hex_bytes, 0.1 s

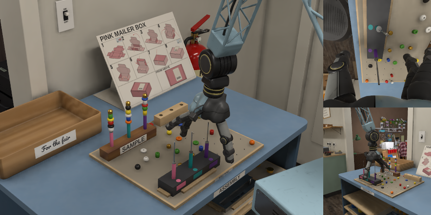R 144 820 1253, -6 100 4, -74 -7 67, 152, tips 0 -90 177, 30 124 157, 0 88 178, -30 124 157. Camera 919, 1 49 87, 100 -1 0

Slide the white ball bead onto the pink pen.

8558437F27F280B72F16B80082E7FF8008008008007D4801800800800
